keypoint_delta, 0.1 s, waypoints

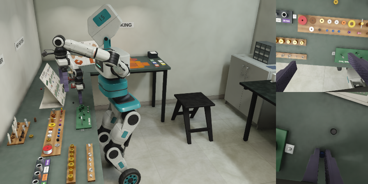R -472 887 1853, 0 100 0, -33 0 94, 13. L -426 531 1330, 0 100 0, -43 0 90, 128. Base. Camera 899, 0 39 92, 100 -1 0

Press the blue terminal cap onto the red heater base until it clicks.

R500476500496500512504500488 L499500500 B500500500
